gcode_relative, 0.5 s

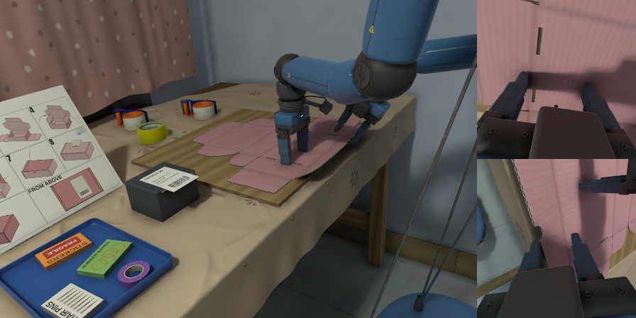R 350 -73 61, 52 4 -85, 85 7 52, 43. L 442 41 26, 0 0 -100, 9 -100 0, 80. Base. Camera -93 785 434, 65 -64 -41, -74 -67 -11

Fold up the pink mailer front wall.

T1 G91 G1 X44.5 Y3.9 Z15.4 A-0.7 B11.5 C-0.2 S41.5
M100 (base) 0.0 -0.2 0.0
